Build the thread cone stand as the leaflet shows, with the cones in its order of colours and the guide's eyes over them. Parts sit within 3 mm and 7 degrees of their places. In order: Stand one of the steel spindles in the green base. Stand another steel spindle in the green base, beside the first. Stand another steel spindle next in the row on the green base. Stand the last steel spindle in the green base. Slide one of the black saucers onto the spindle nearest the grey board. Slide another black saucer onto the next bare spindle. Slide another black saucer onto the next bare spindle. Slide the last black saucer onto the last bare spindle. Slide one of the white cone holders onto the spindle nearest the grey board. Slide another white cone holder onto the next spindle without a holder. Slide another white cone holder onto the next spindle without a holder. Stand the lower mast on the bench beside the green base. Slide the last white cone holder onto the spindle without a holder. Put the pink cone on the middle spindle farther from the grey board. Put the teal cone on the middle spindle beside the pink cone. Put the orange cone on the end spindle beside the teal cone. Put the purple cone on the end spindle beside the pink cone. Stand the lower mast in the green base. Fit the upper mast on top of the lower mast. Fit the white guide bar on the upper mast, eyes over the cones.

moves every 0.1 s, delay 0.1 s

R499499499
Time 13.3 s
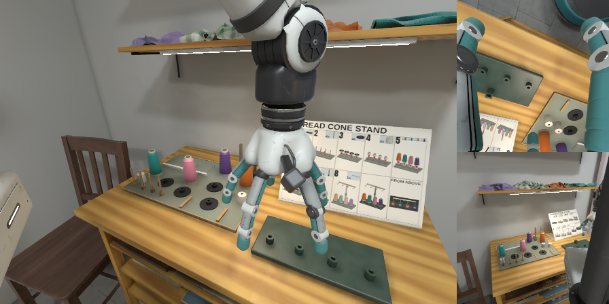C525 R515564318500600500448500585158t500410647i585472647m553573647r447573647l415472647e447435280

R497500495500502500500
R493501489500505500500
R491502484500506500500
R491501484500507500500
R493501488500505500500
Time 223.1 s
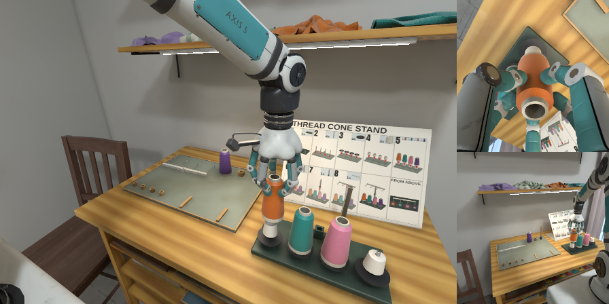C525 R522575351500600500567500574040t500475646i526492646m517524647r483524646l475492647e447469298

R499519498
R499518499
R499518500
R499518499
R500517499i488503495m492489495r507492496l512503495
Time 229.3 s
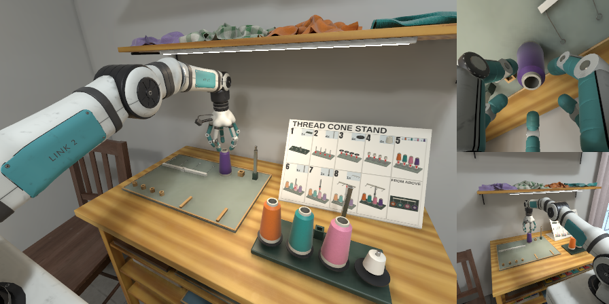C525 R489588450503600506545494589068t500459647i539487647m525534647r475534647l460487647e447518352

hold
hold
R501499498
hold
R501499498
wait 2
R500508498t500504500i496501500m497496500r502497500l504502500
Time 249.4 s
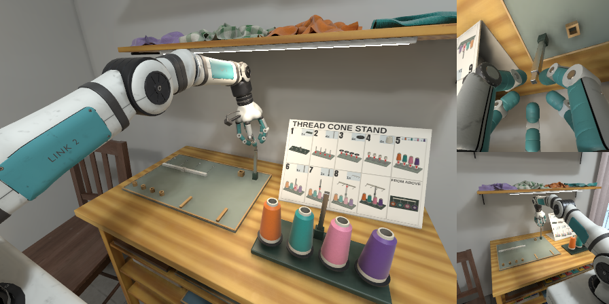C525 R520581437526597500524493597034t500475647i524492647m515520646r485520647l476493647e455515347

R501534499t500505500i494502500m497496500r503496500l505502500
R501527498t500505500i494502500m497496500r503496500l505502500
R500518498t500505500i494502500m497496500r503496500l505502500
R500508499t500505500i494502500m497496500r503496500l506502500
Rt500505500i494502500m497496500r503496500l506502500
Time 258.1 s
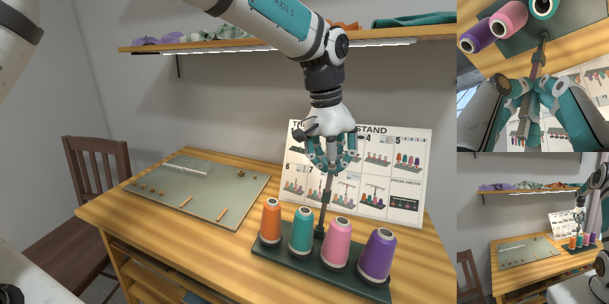C525 R555564355522597498529495596012t500486647i512497647m508512646r492512647l486496648e458476303

R499491499t500496500i504498500m502503500r497503500l497499500
R499485499t500492500i508497500m504506500r496506500l493497499
R499477499t500494499i507497499
R499471499l496498499
R500466499t500499500i502499500
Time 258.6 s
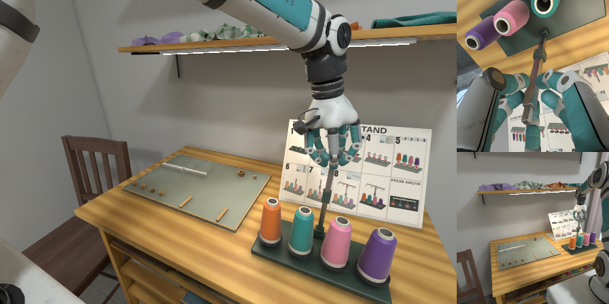C525 R555558355522597498529495596024t500479647i519494647m512516646r488516647l481494647e457475303

R497465499500501500500
R485476496500501501500
R473491493500502502500
R470501492500502503500
R475505493
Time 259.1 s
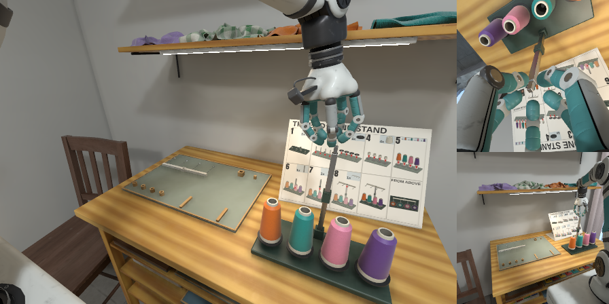C525 R549545354521598498531495595027t500478647i521493647m513518646r487517647l479493646e451471300

R486504496500501501500
R495501498
hold
hold
hold
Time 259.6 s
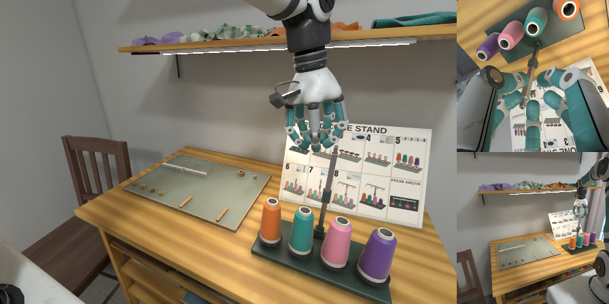C525 R543547352519598498532496595027t500478647i521493647m513518646r487517647l479493646e447469297

R499495499e501496500
R499488499e501489500
R500480499e501482500
R500474499e501479500
R500473499e500479500
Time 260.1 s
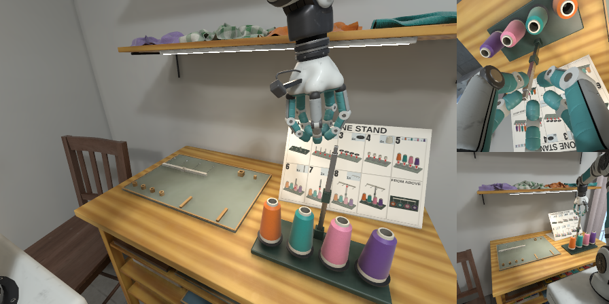C525 R543541352519598498532496595027t500478647i521493647m513518646r487517647l479493646e447464297

R499476499e500480500
R499479499e501480500
R499479499e501480501
R500480499e501480501
R500479499e501480501
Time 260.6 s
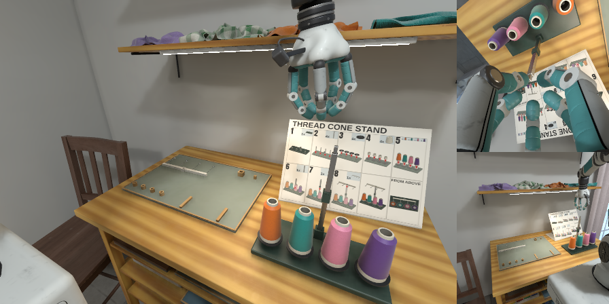C525 R543529352519598498532496595027t500478647i521493647m513518646r487517647l479493646e447453297

R499481499e501480501
R499486499e501480501
R499493499
hold
hold
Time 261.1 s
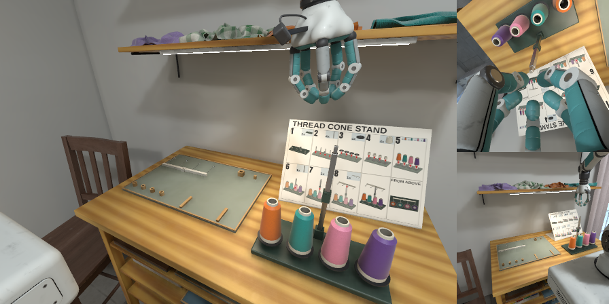C525 R543522352519598498532496595027t500478647i521493647m513518646r487517647l479493646e447443297

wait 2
Rl500500501
Rt500490503i513496504m506508503r494508503l488496504
Rt500468507i543486506m519526507r481526507l460487507
Rt500449504i574476493m531543504r469542504l428477495
Rt500448497i572477482m533545497r468544497l430478485
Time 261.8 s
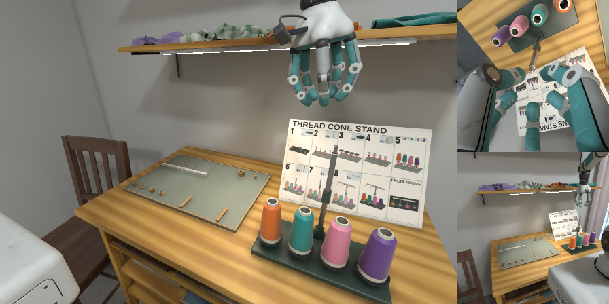C525 R543522352519598498532496595051t500466651i536488652m519527650r481527651l465488651e447444297

Rt500463493m523532493r477532493l449484478
Rl474492483
Ri511496491l488496490
Ri508497493l493498494
Ri505498495
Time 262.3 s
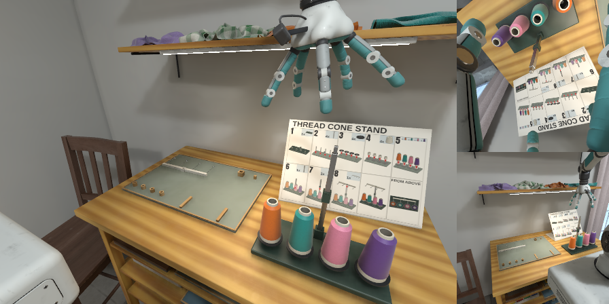C525 R543522352519598498532496595158t500411647i608465634m552572647r448572647l391465633e447444297

R498500500t500505500m499499500r500499500l498499498
R491507506t500510500m497496500r503496500
R482514514501500501500t500512500m495493500r505494500
R473522522t500510500m494492500r506492500
R468527527501501501500t500507499m494492499r506492499
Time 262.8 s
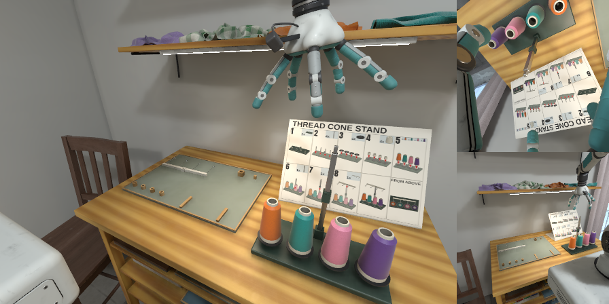C525 R539525355519598498532496595150t500420647i612463629m549568647r451568647l387463629e446443298

R465529529501501502500t500505499m494492499r506492499
R464529529501501502500t500504500m494492500r506492500
R465530529501501502500t500505500m494491500r506492500
R465530529502501502500t500506500m494491500r506491500
R465530529502501502500t500507500m493491500r506491500
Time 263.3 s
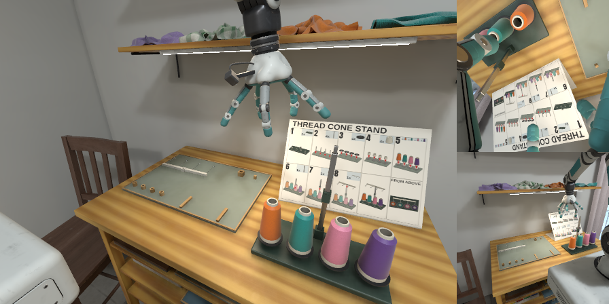C525 R521541371516599499534496594122t500430647i613463629m540555647r460555647l387463629e443444304

R465529529t500508500m493491500r506491500
R465529529501501502500t500508500m493491500r507491500
R465530529502501502500t500508500m493490500r507490500
R465530529502501502500t500507500m493490500r507490500
R465529529t500508500m493490500r507490500
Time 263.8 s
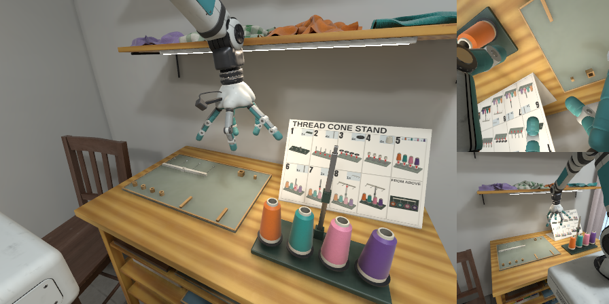C525 R502558387513599501536495593091t500442646i613463629m530541646r470542647l387463629e441448313

R466527531501501502500t500509500m493490500r507491500
R467527532501501502500t500510500m493491500r507491500
R467526534501501502500t500511500m493491500r507491500
R467525535501501502500t500511500m497496500r503495500
R468524536501501502500t500511500m497496500r503495500
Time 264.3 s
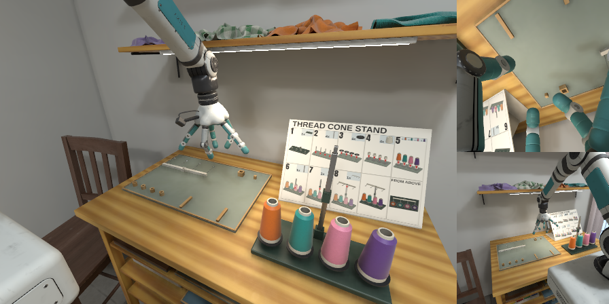C525 R483573405510599501538495592058t500456646i613463629m519527647r480528647l387463629e439455327

R469523536501501503500t500511500
R470522537500502503500t500501499m499498499r502498499
R470522538t500503498i498501502m497495498r504495498l503501503
R470522539501501502500t500502500i501500500m500499500r501499500l499500500
R470521539501501503500
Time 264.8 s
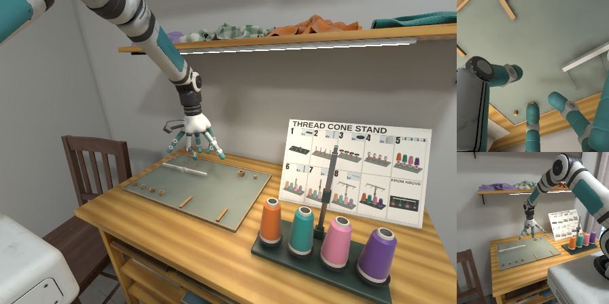C525 R466586425507600500541497591043t500467646i612463629m516522646r484522646l388463629e436469343

R470521538500501503500t500502501l499500499
R470521538500501502500t500499500i499500500m499500500
R470522539501501502500t500503499i498501502m498497499r502497499l501500500
R471521538501502503500t500502500i499500500m500501500r499501500l499499499
R475517531t500502500i500500501m499499500r501499499l498499498
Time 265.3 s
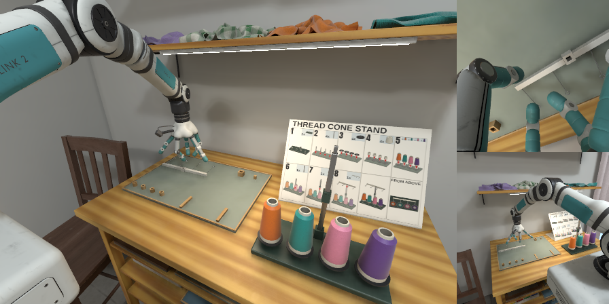C525 R449599447503600500543499590040t500470646i612464629m516522646r484522647l389464631e430491357

R481513523501501501500t500501501i501500499m501502501r499502500l496499496
R490506512501500501500l498499498
R498501503l498499498
hold
Rl499500499
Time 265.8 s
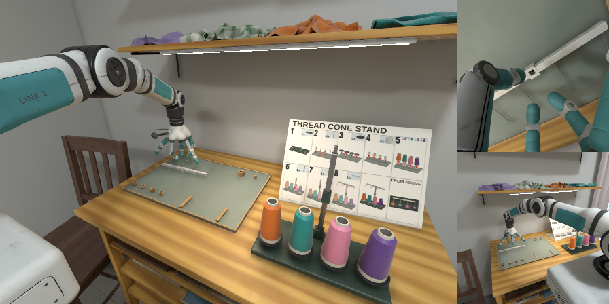C525 R441605458500600500544500590039t500472647i613464629m516523647r484523646l388463630e427509362

hold
R500499499
R500504499t500504500m498497500r502497500
R500514498t500505500m497495500r502496500
R500523498t500505500r502496500
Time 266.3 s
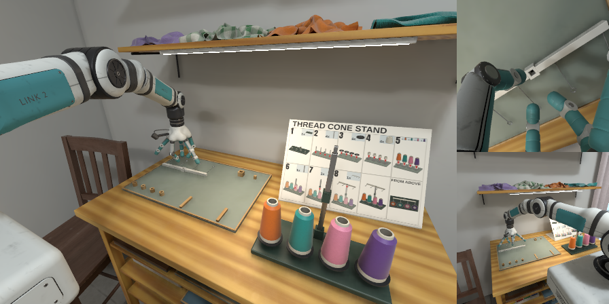C525 R441607458500600500544500590036t500475647i613464629m515522647r485522646l388463629e427510362

R501527499t500505500m497495500r503496500
R501526498t500505500m497495500r503496500
R500519498t500505500m497495500r503496500
R500510498t500505500m496495500r503496500
Rt500505500m499499499r503496500
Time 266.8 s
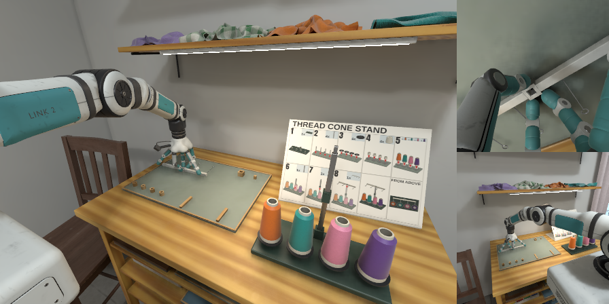C525 R441619458500600500544500590021t500482647i613464629m511515647r488516647l387463629e427520363

Rt500502499m498498498r501499499
Rt500506496i498500502m496494496r503496497l502501502
Rt500511493i496501504m493489494r505492494l505502505
Rt500514492i494502505m492487493r507490494l506502505
Ri494502505m493488493l506502505
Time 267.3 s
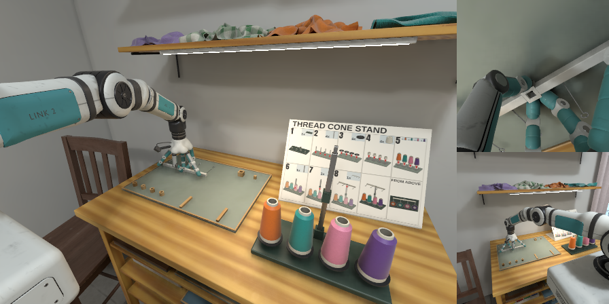C525 R441620458500600500544500590017t500484646i610464631m509514647r490514646l390464632e427521363

Ri494502505r505491495l506502505
R500499498i494502505m494488493l506502505
R500496498i494502504l506502505
R500490498i494502504m495488493r504491495l504501503
R503483496500502500500i494502504
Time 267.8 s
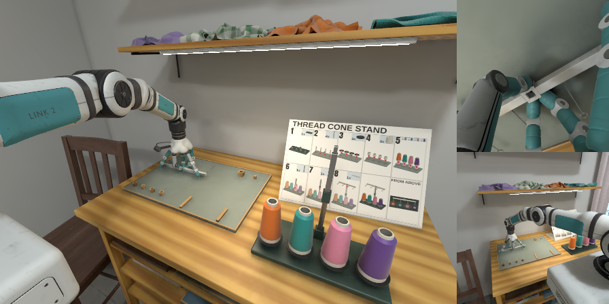C525 R441619458500600500544500590016t500484646i601467639m509514647r491514645l399467639e427520363

R507477491500506500500i493502504r503491495
R513474485500510501500i493502504
R518475479500515501500
R522478475500518501500t500514492i495502502
R523480474500519500500
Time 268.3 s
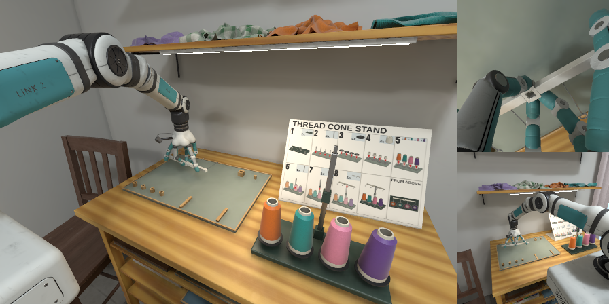C525 R447608451499600500560500580016t500484646i592470644m509514646r491513645l400467640e430504361

R523482474500519500500m496487493
R523483474500519501500
R523483474500519501500
R523483474500519500500
R523483474501519500500
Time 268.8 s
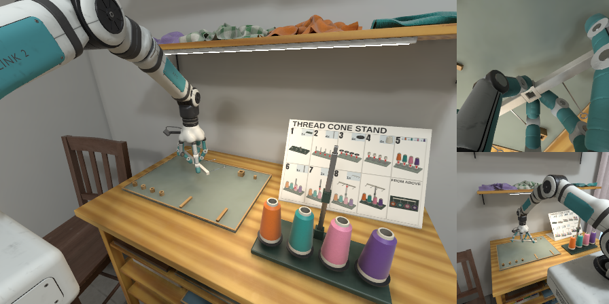C525 R459599438498600501584501554016t500484646i589471645m509513646r491513645l400467640e436486353

R523483474501519500500
R523483474500519501500
R523484474500519501500
R523484474500519500500m497487493r502491496
R522484474500519500500
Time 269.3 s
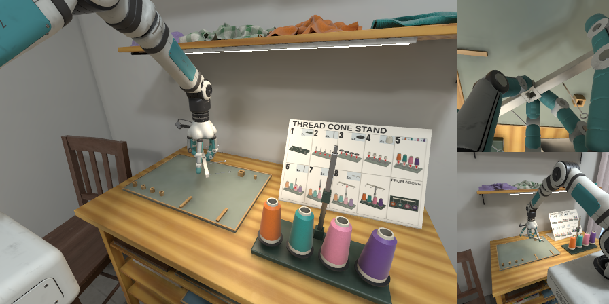C525 R472591425498600503598501521016t500484646i589471645m509513646r491513645l400467640e441473344

R522484474501518500500
R523485474501518500500
R523485473500519500500
R523485474500519500500
R523485474500519500500
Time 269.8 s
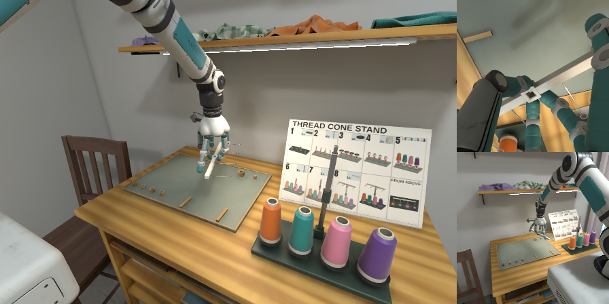C525 R484583411500600505599501486016t500484646i589471645m510513646r491513646l400467640e444464334

R523485474500519500500
R523485475500519500500
R523485475501519500500
R523484476500519500500
R523484476500518500500
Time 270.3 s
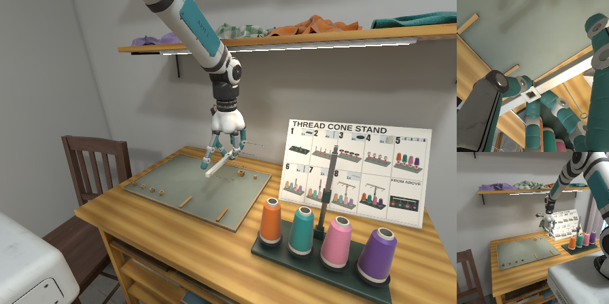C525 R496575398501600506588502452016t500484646i589471645m510513646r491513646l400467640e447457325

R524484477500518500500
R524483477500519499500
R524483478500519499500
R524483479499519500500
R525482480499519500500
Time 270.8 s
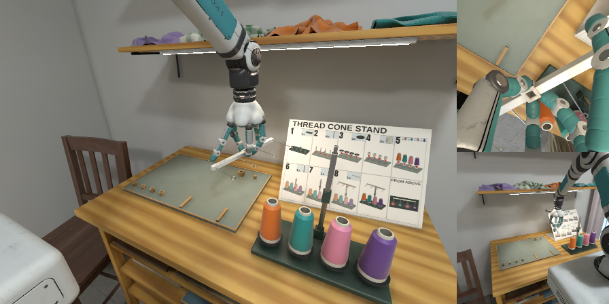C525 R509567387504600505566501425016t500484646i589471645m510513646r491513646l400467640e449453317

R526481481500519500500m498486493r501491496
R525480481500519500500
R525480481499519501500
R525481481499519501500t501515491m495489494r503492496
R526482482499519500500
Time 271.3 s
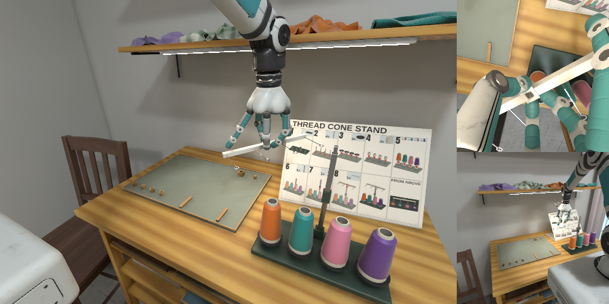C525 R523557377504600502535501406016t500484646i589471645m511511646r490513646l400467640e453452312

R526482482500518500500
R525483481500518501500
R525484480499519501500
R524485481499519501500
R524487481500519500500
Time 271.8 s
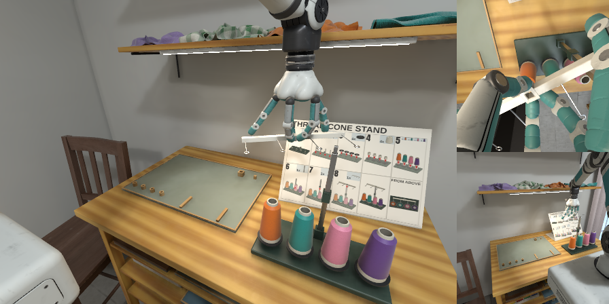C525 R537548367503600500500500400016t500484646i589471645m511511646r490513646l400467640e458453309

R524489480500519500500t501514491m495491494r503491495
R524492480500519501500
R523495480500518501500
R521499482500517501500
R516500485500514501500
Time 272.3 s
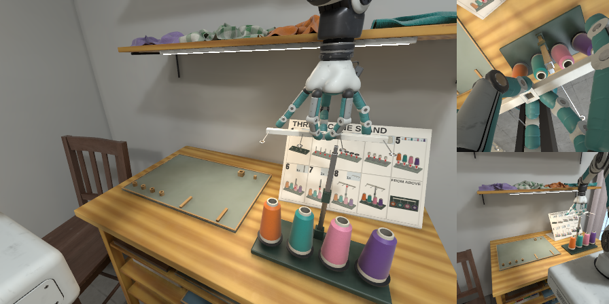C525 R550544357501600500466500406016t500485646i589471645m509512645r490514646l400467640e464456306

R510501490500509500500t501514492m497491496r503490495
R504500495500504500500t501512493m499492497r502491496
Rt501510494m500494498r500493497
Rt501510495
Rt501510495
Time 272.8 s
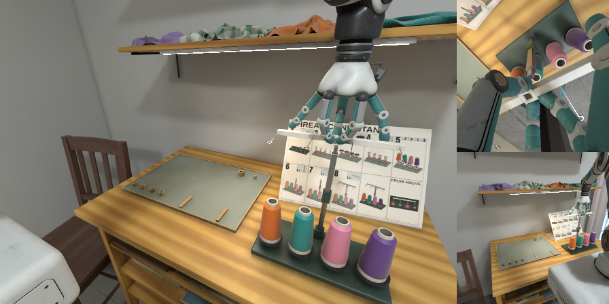C525 R554545354500600500455500411016t500485645i589471645m509512646r490514646l400467640e468459305

R500499500500499500500t501510495
R502500500499497500500
R503502501498496501500
R504502501498496502500
R505502501498496501500
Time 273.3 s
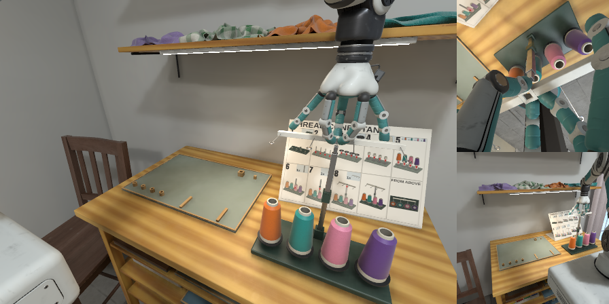C525 R555546354499600498459497409016t500485646i589471645m509512646r490514646l400467640e469460306

R504502500498497501500
R502502500499498501500
R500501499
R499502499
R499504499
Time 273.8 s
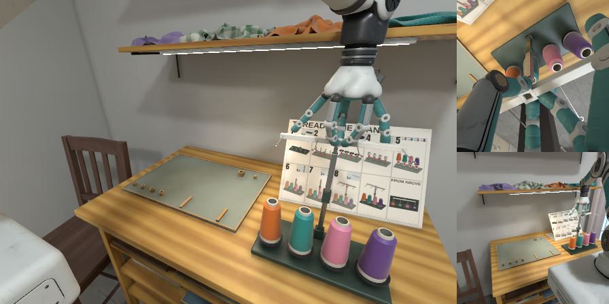C525 R557547354497600496463495407016t500485646i589471645m509512646r490514646l400467640e472464308

R499505499m500494498r500492496
R499505499
R499505499
R499505499
R499504500
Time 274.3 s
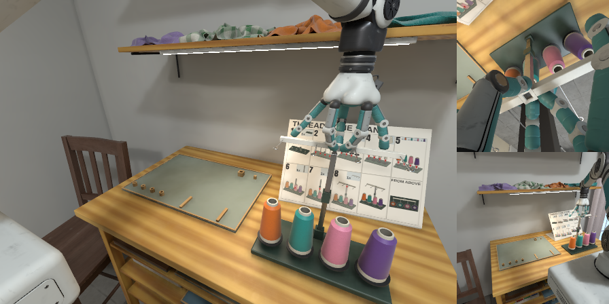C525 R557550354497600496463495407016t500484646i589471645m509512646r489514645l400467640e472465308

R499504500
R498504499
R498502499
R499500499
Rt500512493m500493497r501491496
Rm501494498r501491497
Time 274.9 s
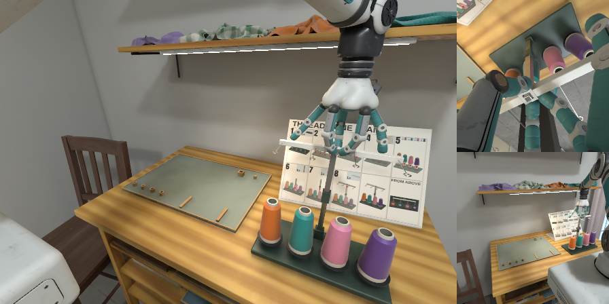C525 R557552354497600496463495407016t500485646i589471645m509512646r489514645l400467640e473465308

Rt500508495m500495498r501493497
R499501499t500502499m500499500r500498499
Rt500499500m501500500r500500499
Rm501500500r499501500
R499499499t500499500m501501500
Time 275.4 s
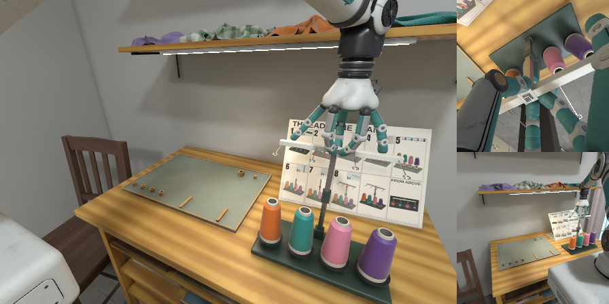C525 R557552354497600496463495407017t500484646i589471645m509513646r489515646l400467640e473465308

Rt500499500m501501500r499501500
R499495499t500496500i502499499m503503500r497503500l499500499
R499490499t500491500i510497495m506507500r495506500l495498496
R499484499t500489500i516495491m507509500r494509500
R499476500t500489500i515495490m508510500r493510501l489496491
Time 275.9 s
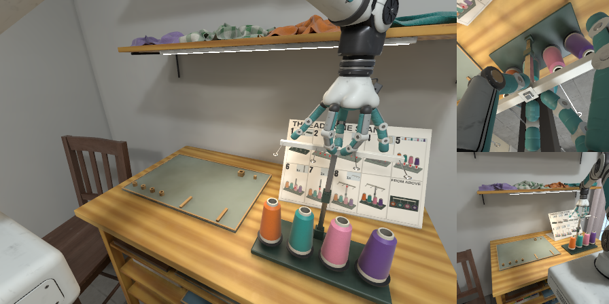C525 R557551354497600496463495407027t500478646i592470643m512516646r486518646l401468640e473465308

R498471498500500499500i512496491
R494474492503500495500i509497493m503505501r498503501l493498494
R491479487506500490500i506498495
R489484485507500487500i503499497l496499497
R489487487507500486500
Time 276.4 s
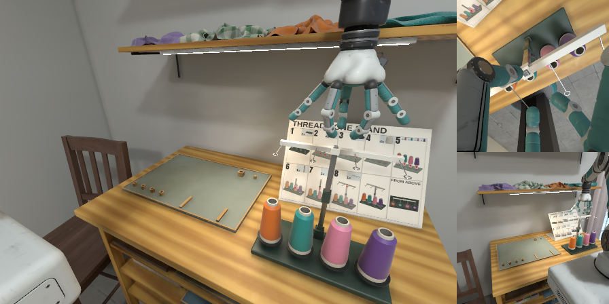C525 R556539352505600500462502407049t500468646i612464630m519526647r480527647l393465634e465456303

R490488489507500486500i504499497
R491487490508500486500i504499496l497499497
R492487490508500486500
R493487490507500487500i501499499
R494489491506500489500
